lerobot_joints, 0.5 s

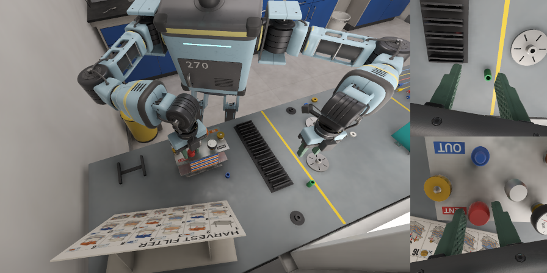R joints 108 14 -85 92 87 -94 -146, 470 -7 162, 0 0 -100, -70 72 0, 34. L joints 113 77 -91 118 90 -90 -119, 406 390 162, 0 0 -100, -34 94 0, 44. Torso joints 451. Base. Camera 783 121 726, -56 -13 -82, -18 98 -4
{"right_j1.pos": 107.8, "right_j2.pos": 13.6, "right_j3.pos": -85.3, "right_j4.pos": 92.4, "right_j5.pos": 86.7, "right_j6.pos": -94.2, "right_j7.pos": -145.6, "right_grip.pos": 31, "left_j1.pos": 112.8, "left_j2.pos": 76.8, "left_j3.pos": -91.2, "left_j4.pos": 118.1, "left_j5.pos": 90.1, "left_j6.pos": -90.1, "left_j7.pos": -118.8, "left_grip.pos": 40, "t1.pos": 450.5, "forward.pos": 0.0, "left.pos": 0.0, "turn_left.pos": 0.0}

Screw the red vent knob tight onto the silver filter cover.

{"right_j1.pos": 107.8, "right_j2.pos": 13.6, "right_j3.pos": -85.3, "right_j4.pos": 92.4, "right_j5.pos": 86.6, "right_j6.pos": -94.2, "right_j7.pos": -146.5, "right_grip.pos": 1, "left_j1.pos": 112.8, "left_j2.pos": 76.8, "left_j3.pos": -91.2, "left_j4.pos": 118.1, "left_j5.pos": 90.1, "left_j6.pos": -90.1, "left_j7.pos": -118.8, "left_grip.pos": 40, "t1.pos": 450.5, "forward.pos": 0.1, "left.pos": 0.0, "turn_left.pos": 0.0}
